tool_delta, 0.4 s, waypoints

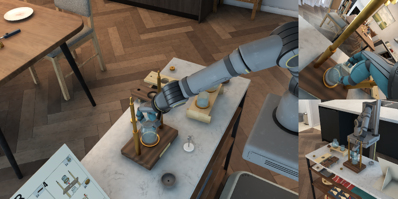R -44 722 641, 0 100 0, -76 0 65, 37, tips 12 13 104, 17 63 105, 4 64 105. Base. Camera 843, -4 69 73, 100 5 0

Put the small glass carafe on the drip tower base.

R497503504500500500486t501517497i499490498m500494499
